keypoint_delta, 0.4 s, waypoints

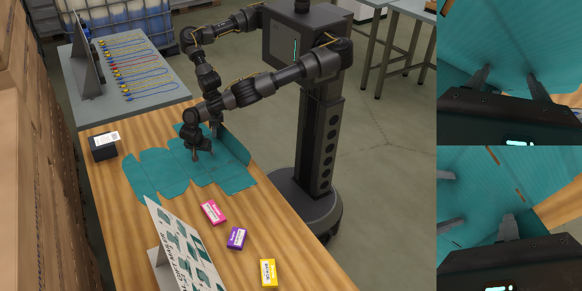R -94 1085 1456, -4 100 -2, -5 2 100, 0. L -147 1099 1350, 14 87 48, -96 0 29, 80. Base. Camera 1117, -4 62 78, 100 7 0

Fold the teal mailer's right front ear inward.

R493489503500500495500500504 L501513503497501501505500498 B500500500
